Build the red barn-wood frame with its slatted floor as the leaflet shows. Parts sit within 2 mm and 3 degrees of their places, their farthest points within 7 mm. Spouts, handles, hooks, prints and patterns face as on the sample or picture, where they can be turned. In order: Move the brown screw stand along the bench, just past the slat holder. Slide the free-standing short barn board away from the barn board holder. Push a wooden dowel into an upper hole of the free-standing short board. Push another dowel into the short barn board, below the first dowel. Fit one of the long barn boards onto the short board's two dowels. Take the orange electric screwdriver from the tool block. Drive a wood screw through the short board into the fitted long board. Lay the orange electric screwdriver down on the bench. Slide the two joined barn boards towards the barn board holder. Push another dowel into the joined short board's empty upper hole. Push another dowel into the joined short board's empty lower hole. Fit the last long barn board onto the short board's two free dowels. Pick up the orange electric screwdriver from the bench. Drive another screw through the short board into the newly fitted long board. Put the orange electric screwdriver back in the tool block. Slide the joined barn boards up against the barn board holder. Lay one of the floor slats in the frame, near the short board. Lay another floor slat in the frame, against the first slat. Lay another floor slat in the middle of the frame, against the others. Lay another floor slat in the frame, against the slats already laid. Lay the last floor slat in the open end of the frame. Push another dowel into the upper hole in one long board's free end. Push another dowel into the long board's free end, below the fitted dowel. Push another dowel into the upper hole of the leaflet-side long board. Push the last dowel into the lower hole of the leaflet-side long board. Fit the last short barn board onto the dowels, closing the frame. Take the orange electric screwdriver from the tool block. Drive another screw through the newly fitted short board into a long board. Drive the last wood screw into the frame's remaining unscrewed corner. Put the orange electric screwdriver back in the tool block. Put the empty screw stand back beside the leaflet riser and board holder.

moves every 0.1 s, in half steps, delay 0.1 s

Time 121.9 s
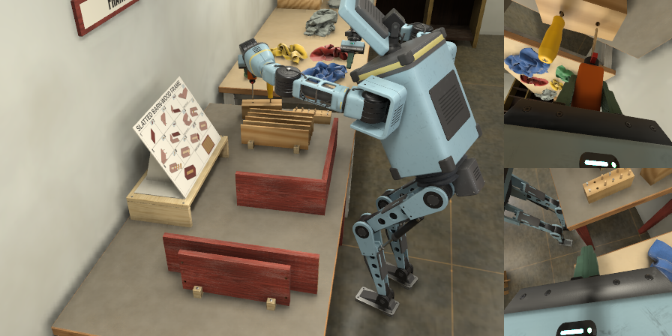C533 R611737833476577440407500537000e694700833 L495725797503577564400500505042e528692693

hold
hold
B500500499
B499500491
B497499475
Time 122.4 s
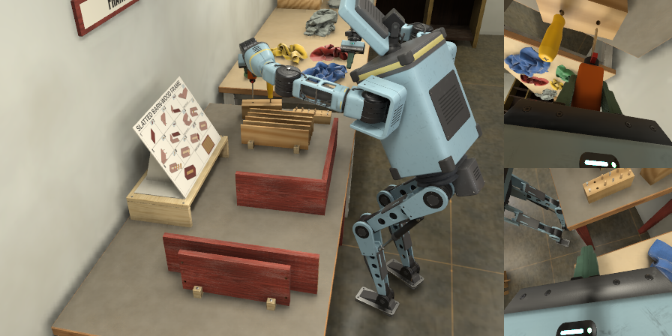C533 R612737833476577440407500537000e694700833 L496725798503577564400500505042e529692693

B494497458
B492496445
B492496437
B492497434
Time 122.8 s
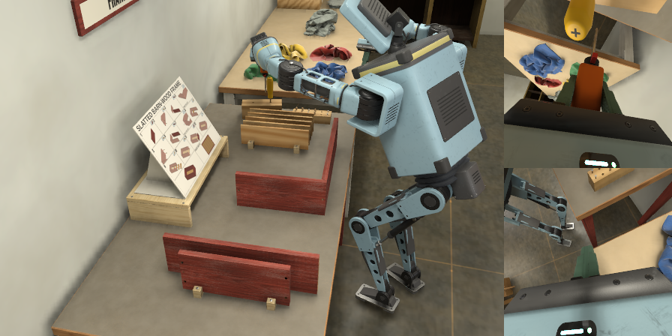C533 R634737837468577444413500550000e713700827 L515725818512577563402500519042e532692707

B492497438
B493497446
B495497458
B497498474
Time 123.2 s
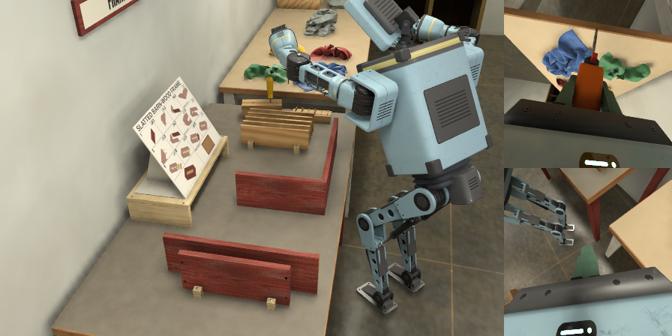C533 R664737837458577451424500565000e741700812 L543725839523577560407500536042e541692729

hold
hold
hold
hold
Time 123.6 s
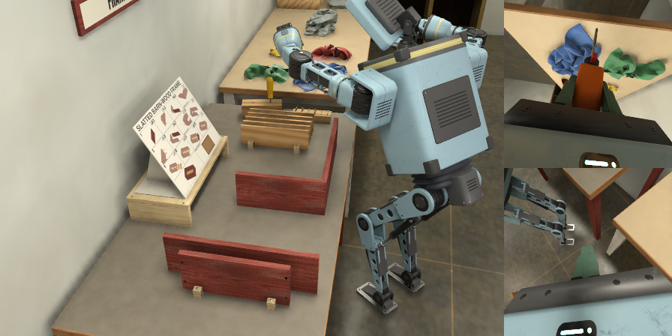C533 R669737836457577452425500567000e747700808 L548725843525577559408500539042e544692733

hold
L502498498501502504500
L501498494501506508500
L505498491502512512500
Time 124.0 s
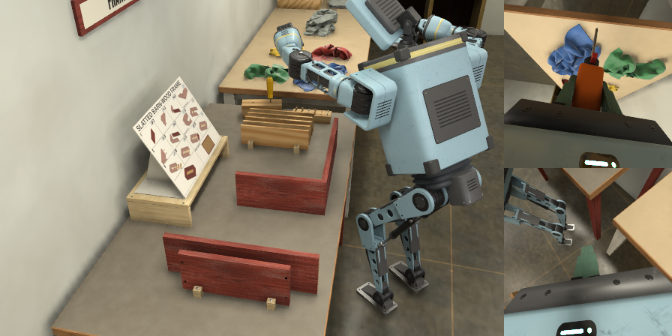C533 R669737836457577452425500567000e747700808 L548725842524577559408498540042e543692733

L508498489505516517500
L510500484504520524500
L509500482504524526500
L511500482504526528500
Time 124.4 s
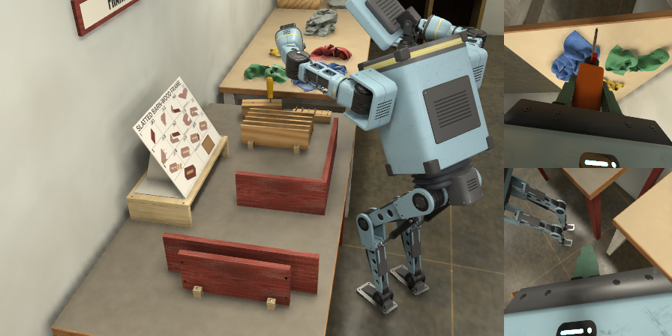C533 R669737836457577452425500567000e747700808 L550725839520579558416483551042e541691730

L511498482503526528500
L511498482503526528500
L511500482502526526500
L511500482502526526500
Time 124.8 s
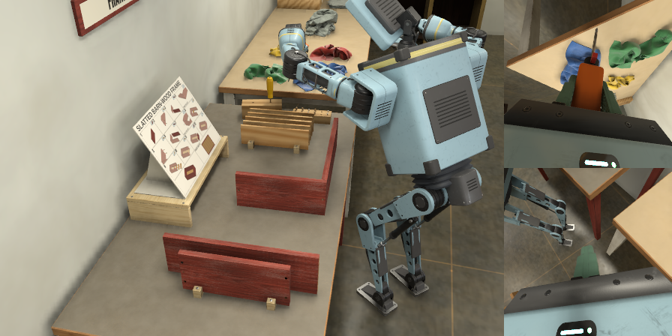C533 R669737836457577452425500567000e747700808 L552726836515581557433466566042e538689727

L511498482502526526500
L511498482500526526500
L509500482500526526500
L511500482500526526500
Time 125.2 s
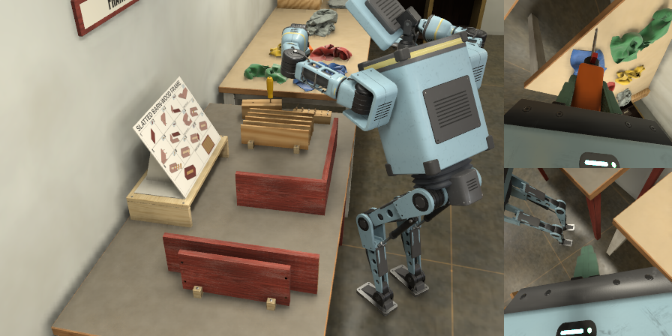C533 R669737836457577452425500567000e747700808 L554726832510583555456454577042e536687725

L511500482498526527500
L511498482498526527500
L511498482498526525500
L511500482498528525500
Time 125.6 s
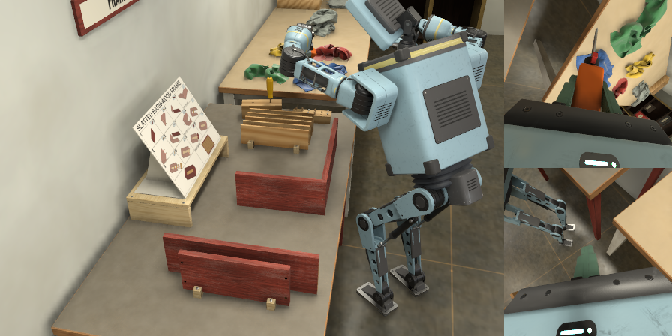C533 R669737836457577452425500567000e747700808 L557726828504584554483448583042e535685723

L509500482498528525500
L511498480498528525500
L511498482496528525500
L511500482496526525500
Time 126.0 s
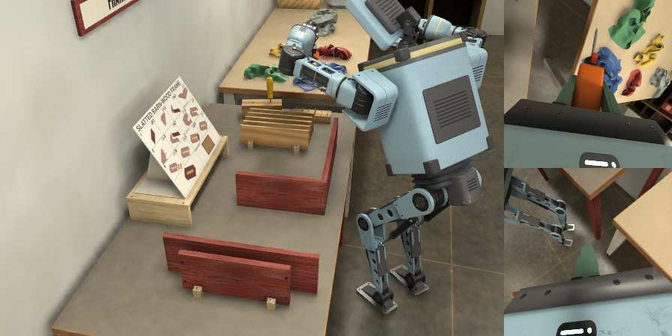C533 R669737836457577452425500567000e747700808 L559726824499585552511448585042e534683722

L513500482496528525500
L511498482494528525500
L511500482494526523500e504482497
L511500482494528523500e504482497
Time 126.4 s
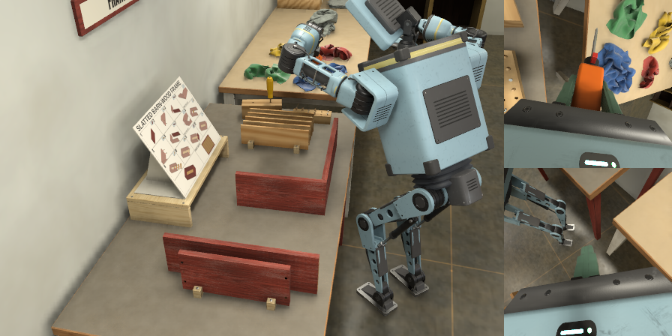C533 R669737836457577452425500567000e747700808 L561727820493587549539457581042e534680721

L511498482494528523500e504484497
L511500482492528524500
L511498482492528524500
L511498480492528524500
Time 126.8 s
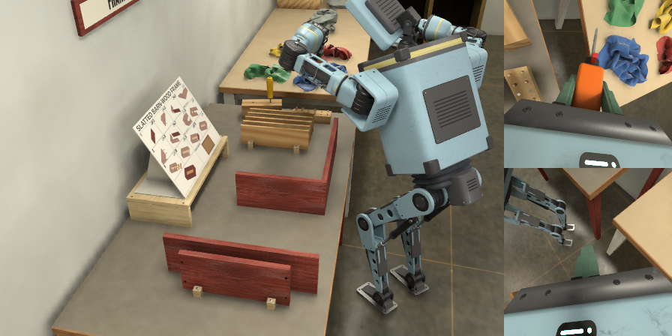C533 R669737836457577452425500567000e747700808 L563727816488588547562470572042e535677720

L513500480492528524500
L511500482491528522500
L511498482491528522500
L511498482489530522500
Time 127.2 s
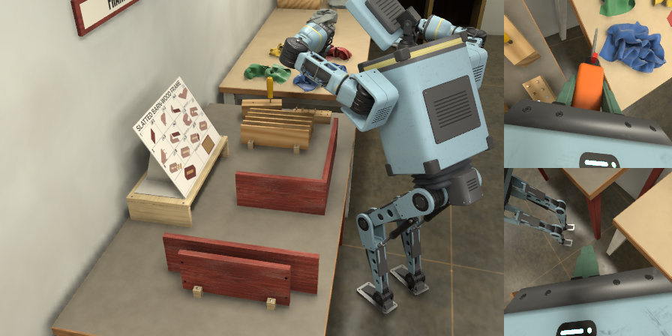C533 R669737836457577452425500567000e747700808 L565727812482588545580486558042e536674720

L511500482489530522500
L511500482489528522500
L511498482489528522500
L511498482487528522500e510480500
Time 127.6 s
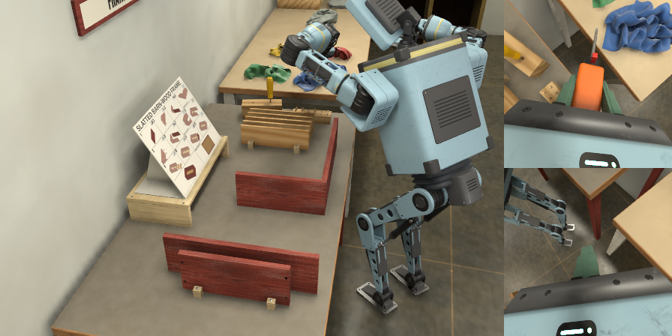C533 R669737836457577452425500567000e747700808 L568727808477588542592505539042e537672720

L511500482487528520500
L511498482487528520500
L511500480485528521500
L511500480485528521500
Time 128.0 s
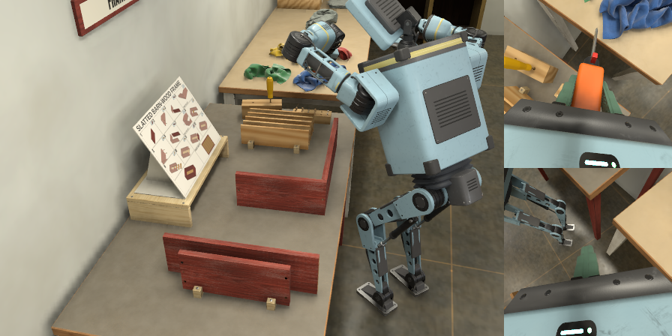C533 R669737836457577452425500567000e747700808 L570728804472588539596524517042e539669720

L511500482485528521500
L511498482485528519500
L511498482486526516500
L506498489492516511500
